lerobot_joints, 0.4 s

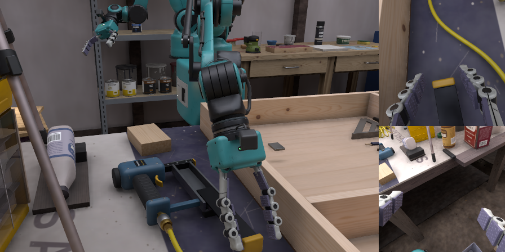R joints 10 18 160 58 74 121, 452 -35 219, 41 76 -51, 74 -60 -31, 116. L joints 71 78 111 -15 62 29, 265 1023 58, -6 52 -85, 99 11 0, 58. Torso joints 234. Camera 500 1443 413, -27 -90 -34, -96 29 0
{"right_j1.pos": 9.7, "right_j2.pos": 18.1, "right_j3.pos": 160.2, "right_j4.pos": 58.4, "right_j5.pos": 74.1, "right_j6.pos": 120.7, "right_grip.pos": 100, "left_j1.pos": 70.8, "left_j2.pos": 78.0, "left_j3.pos": 110.6, "left_j4.pos": -14.6, "left_j5.pos": 61.8, "left_j6.pos": 29.2, "left_grip.pos": 50, "t1.pos": 233.6}

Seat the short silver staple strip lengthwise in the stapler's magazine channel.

{"right_j1.pos": 9.7, "right_j2.pos": 18.1, "right_j3.pos": 160.2, "right_j4.pos": 58.4, "right_j5.pos": 74.1, "right_j6.pos": 120.7, "right_grip.pos": 100, "left_j1.pos": 73.0, "left_j2.pos": 63.8, "left_j3.pos": 109.7, "left_j4.pos": -7.9, "left_j5.pos": 60.4, "left_j6.pos": 32.9, "left_grip.pos": 50, "t1.pos": 233.7}
